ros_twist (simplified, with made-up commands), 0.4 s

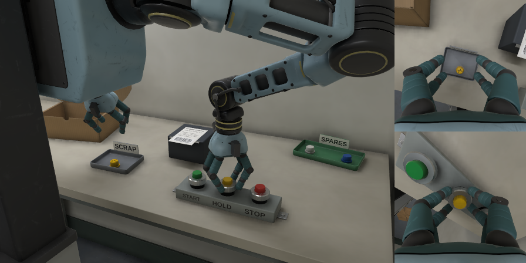R 305 -200 839, 0 0 -100, 75 -66 0, 27, tips 19 -22 131, 19 21 132, -19 21 132, -19 -23 131. L 314 174 913, 45 17 -88, 36 -93 0, 55, tips 19 36 131, 19 -35 131, -19 -35 131, -19 35 131. Base. Camera -346 -524 1277, 78 49 -39, 52 -85 -2

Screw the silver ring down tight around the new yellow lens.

right_twist: {linear: {x: 0.001, y: 0.001, z: -0.001}, angular: {x: 0.00, y: 0.00, z: -1.93}}
right_gripper: {position: 0.009}
right_thumb: {thumb_x: -0.002, thumb_y: 0.022, thumb_z: -0.009}
right_index: {index_x: 0.000, index_y: -0.032, index_z: -0.014}
right_middle: {middle_x: 0.000, middle_y: -0.031, middle_z: -0.015}
right_ring: {ring_x: 0.000, ring_y: 0.031, ring_z: -0.015}
left_twist: {linear: {x: 0.000, y: 0.000, z: 0.000}, angular: {x: 0.00, y: 0.00, z: 0.00}}
left_gripper: {position: 0.055}
left_thumb: {thumb_x: 0.000, thumb_y: 0.000, thumb_z: 0.000}
left_index: {index_x: 0.000, index_y: 0.000, index_z: 0.000}
left_middle: {middle_x: 0.000, middle_y: 0.000, middle_z: 0.000}
left_ring: {ring_x: 0.000, ring_y: 0.000, ring_z: 0.000}
cmd_vel: {linear: {x: 0.000, y: 0.000}, angular: {z: 0.000}}
